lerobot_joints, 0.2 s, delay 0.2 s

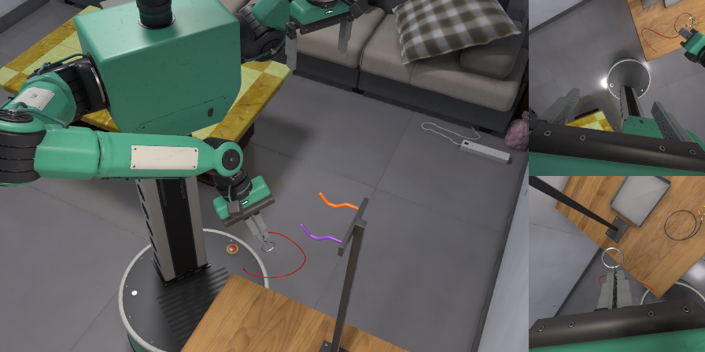R joints 120 20 -118 121 -104 52 -62, 514 15 347, 40 24 -88, -13 -94 -31, 3. L joints -12 135 54 117 -35 94 -124, 362 223 635, 0 0 -100, 0 -100 0, 110. Torso joints 795. Camera 1123 -326 1279, -59 33 -73, 49 87 0
{"right_j1.pos": 119.6, "right_j2.pos": 19.6, "right_j3.pos": -117.7, "right_j4.pos": 120.9, "right_j5.pos": -103.5, "right_j6.pos": 51.8, "right_j7.pos": -61.6, "right_grip.pos": 3, "left_j1.pos": -12.2, "left_j2.pos": 135.0, "left_j3.pos": 54.0, "left_j4.pos": 116.9, "left_j5.pos": -35.4, "left_j6.pos": 94.3, "left_j7.pos": -123.7, "left_grip.pos": 100, "t1.pos": 795.4}

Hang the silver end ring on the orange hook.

{"right_j1.pos": 129.7, "right_j2.pos": 21.4, "right_j3.pos": -113.1, "right_j4.pos": 119.2, "right_j5.pos": -99.0, "right_j6.pos": 50.6, "right_j7.pos": -89.2, "right_grip.pos": 0, "left_j1.pos": -12.2, "left_j2.pos": 135.0, "left_j3.pos": 54.0, "left_j4.pos": 116.8, "left_j5.pos": -35.4, "left_j6.pos": 94.3, "left_j7.pos": -123.7, "left_grip.pos": 100, "t1.pos": 794.9}
